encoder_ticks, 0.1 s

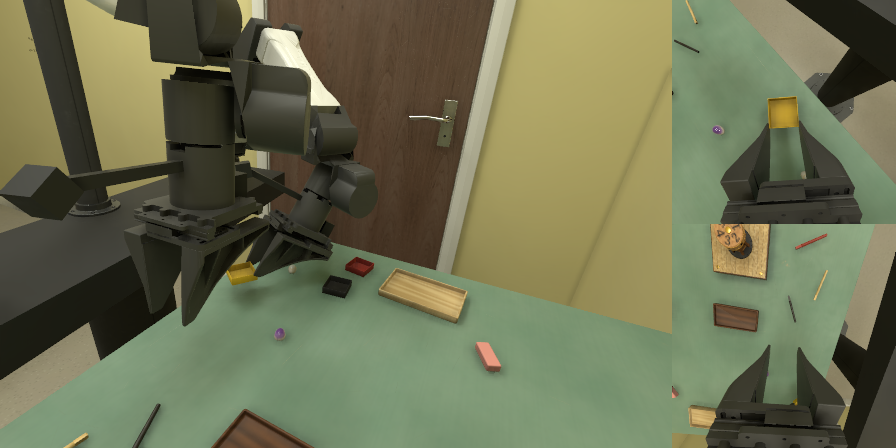R joints 17 16 97 69 95 -68, 381 -259 131, -1 -9 -100, -100 8 0, 36. L joints 35 46 82 55 59 82, 342 -46 48, -31 -41 -85, -75 66 -5, 39. Camera 587 -454 334, -25 88 -41, 95 30 6
2242,2235,3151,2828,3124,1273,36,2441,2566,2976,2669,2716,2979,39

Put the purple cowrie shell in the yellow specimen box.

2292,2268,3139,2809,3133,1232,36,2384,2513,3050,2694,2718,2895,35
